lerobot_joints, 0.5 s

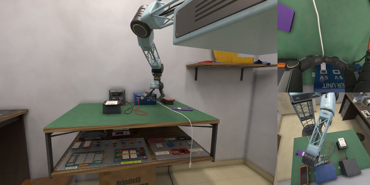R joints -20 85 -59 72 -103 -64 55, 852 -124 871, 0 5 -100, 23 97 5, 0, tips 0 -12 158, 30 126 155, 0 7 161, -30 125 157. Torso joints 695. Camera -81 423 1076, 92 -38 -12, -38 -92 1
{"j1.pos": -20.1, "j2.pos": 85.3, "j3.pos": -58.7, "j4.pos": 72.5, "j5.pos": -103.4, "j6.pos": -64.2, "j7.pos": 54.9, "grip.pos": 0, "thumb_x.pos": 0.0, "thumb_y.pos": -12.5, "thumb_z.pos": 158.2, "index_x.pos": 30.3, "index_y.pos": 126.4, "index_z.pos": 155.3, "middle_x.pos": 0.0, "middle_y.pos": 6.8, "middle_z.pos": 161.2, "ring_x.pos": -30.3, "ring_y.pos": 124.7, "ring_z.pos": 156.9, "t1.pos": 695.1}

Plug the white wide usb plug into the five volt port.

{"j1.pos": -19.8, "j2.pos": 85.6, "j3.pos": -58.6, "j4.pos": 71.8, "j5.pos": -103.3, "j6.pos": -64.1, "j7.pos": 55.2, "grip.pos": 0, "thumb_x.pos": 0.0, "thumb_y.pos": -5.3, "thumb_z.pos": 154.0, "index_x.pos": 30.3, "index_y.pos": 126.5, "index_z.pos": 155.2, "middle_x.pos": 0.0, "middle_y.pos": -5.3, "middle_z.pos": 154.0, "ring_x.pos": -30.3, "ring_y.pos": 124.6, "ring_z.pos": 157.0, "t1.pos": 695.1}
